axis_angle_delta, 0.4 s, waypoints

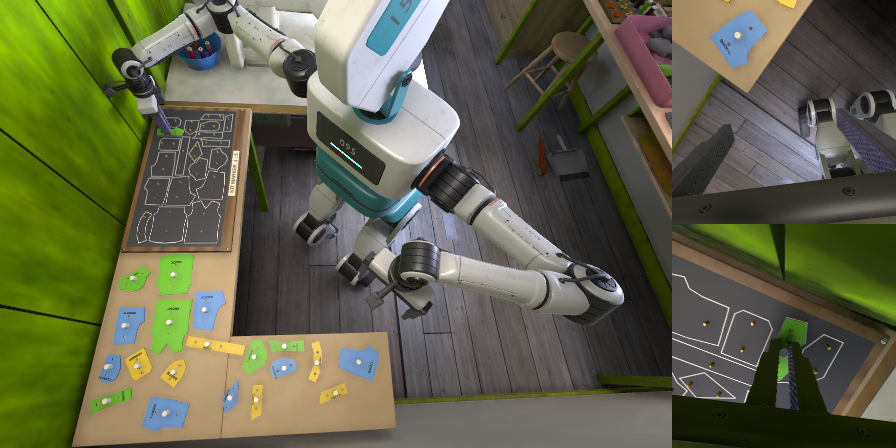R 334 -622 38, 0 0 -100, -51 -86 0, 12. L 300 280 200, 0 0 -100, 0 -100 0, 128. Base. Camera 538 252 958, -35 -21 -91, -67 73 9

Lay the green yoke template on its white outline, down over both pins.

right position: 0.0 0.0 -0.1; rotation: -0.62 -0.78 -0.09 0.1; gripper: 2.6
